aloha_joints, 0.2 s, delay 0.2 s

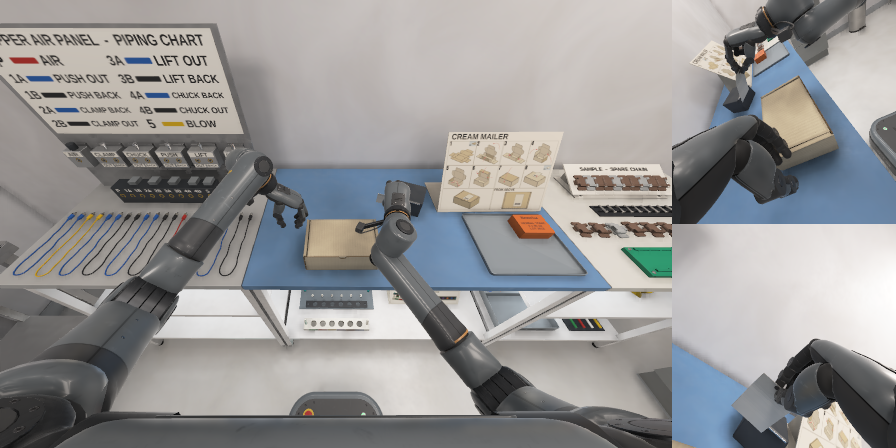R joints 10 17 -28 98 -51 -48 70, 654 -169 1048, 68 -16 -71, 70 -14 70, 0, tips 17 41 123, 24 55 124, 6 52 123, -13 42 57. L joints 37 31 -24 90 67 -90 -40, 587 141 998, -8 12 -99, -21 97 14, 25, tips 17 -26 124, 25 -68 124, 6 -68 125, -15 -68 120. Torso joints 764. Base. Head 0 49. Camera 127 0 1516, 66 0 -75, 0 -100 0
[0.648, 0.547, -0.412, 1.574, 1.170, -1.573, -0.690, 0.27, 0.017, -0.026, 0.124, 0.025, -0.068, 0.124, 0.006, -0.068, 0.125, -0.015, -0.068, 0.120, 0.168, 0.295, -0.487, 1.717, -0.893, -0.830, 1.221, 0.00, 0.017, 0.041, 0.123, 0.024, 0.055, 0.124, 0.006, 0.052, 0.123, -0.013, 0.042, 0.057, 0.764, 0.000, 0.000, 0.000, -0.001, 0.849]

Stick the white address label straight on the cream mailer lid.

[0.648, 0.546, -0.413, 1.575, 1.169, -1.573, -0.689, 0.27, 0.017, -0.026, 0.124, 0.025, -0.068, 0.124, 0.006, -0.068, 0.125, -0.014, -0.069, 0.120, 0.076, 0.271, -0.632, 1.869, -0.932, -0.863, 1.165, 0.00, 0.018, 0.053, 0.118, 0.023, 0.048, 0.122, 0.006, 0.046, 0.120, -0.013, 0.041, 0.057, 0.764, 0.000, 0.000, 0.000, -0.003, 0.849]
